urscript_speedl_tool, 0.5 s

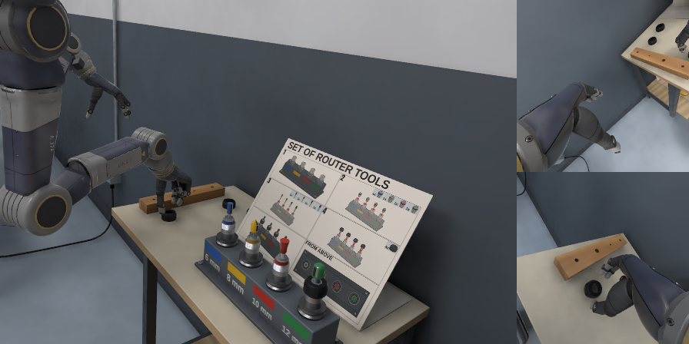R -199 484 1003, 0 100 0, 37 0 93, 56, tips 14 11 124, 24 82 125, 6 82 126, -10 40 66, -22 39 60. L -456 310 1253, 0 100 0, -89 0 -45, 96, tips 15 12 123, 21 -106 124, 4 -106 125, -13 -107 122, -28 -104 102. Base. Camera 529, 4 34 94, 99 -11 0

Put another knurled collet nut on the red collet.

speedl(in_tool([0.000, -0.002, 0.054, 0.00, 0.00, 0.00]), a=5) # right
rq_move(105) # right
set_thumb([0.000, 0.000, 0.000]) # right
set_index([0.000, 0.000, 0.000]) # right
set_middle([0.000, 0.000, 0.000]) # right
set_ring([0.000, 0.000, 0.000]) # right
set_little([0.000, 0.000, 0.000]) # right
speedl(in_tool([0.000, 0.000, 0.000, 0.00, 0.00, 0.00]), a=5) # left
rq_move(0) # left
set_thumb([0.000, 0.000, 0.000]) # left
set_index([0.000, 0.000, 0.000]) # left
set_middle([0.000, 0.000, 0.000]) # left
set_ring([0.000, 0.000, 0.000]) # left
set_little([0.000, 0.000, 0.000]) # left
set_base([0.000, 0.000, 0.000])
